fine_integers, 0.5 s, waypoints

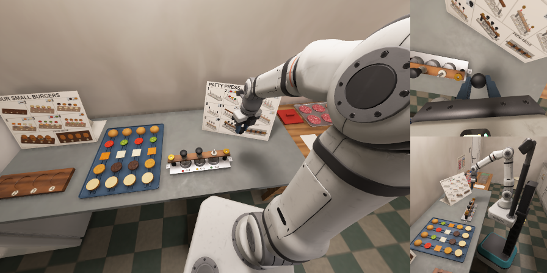R 453 111 201, 6 3 -100, 61 -79 1, 32. Base. Head 15 52. Camera -3 169 684, 60 16 -78, 25 -97 0
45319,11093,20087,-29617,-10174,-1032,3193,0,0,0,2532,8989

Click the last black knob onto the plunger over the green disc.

37234,21508,19200,-30674,-6152,-954,2207,11,4,-1,2523,8988
